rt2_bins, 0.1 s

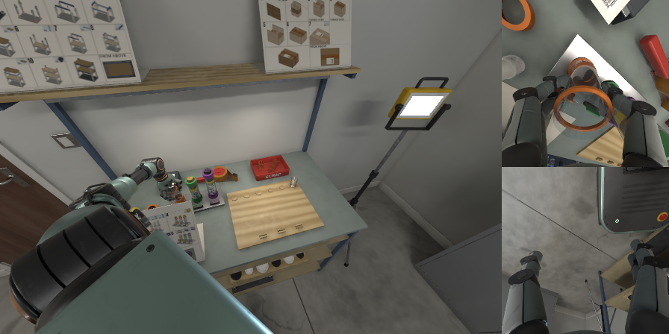R 74 -277 641, 14 -4 -99, 5 100 -4, 126, tips 0 -75 146, 12 74 147, -12 74 147. L 346 714 965, 14 0 -99, 99 0 14, 42, tips 0 29 145, 12 -30 146, -12 -30 146. Base. Head 35 43. Camera 118 50 1699, 60 42 -69, 57 -82 0

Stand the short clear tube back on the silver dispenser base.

0 128 128 128 128 128 128 0 128 128 128 128 128 128 128 128 128 128 128 126 127 129 128 200 128 128 128 128 128 128 128 128 128 128 128 128 128 128
